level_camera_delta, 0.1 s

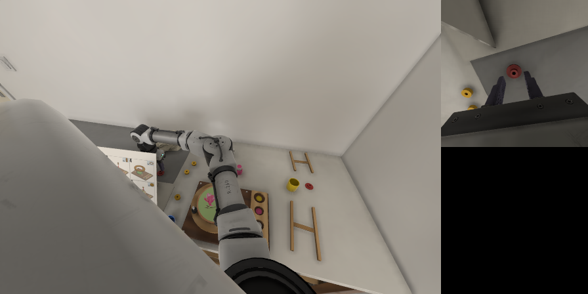R -326 601 489, 1 100 1, -98 1 21, 40. Base. Camera 648, 0 68 73, 100 0 0

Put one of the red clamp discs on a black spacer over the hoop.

R501503500500500500500 B500500500
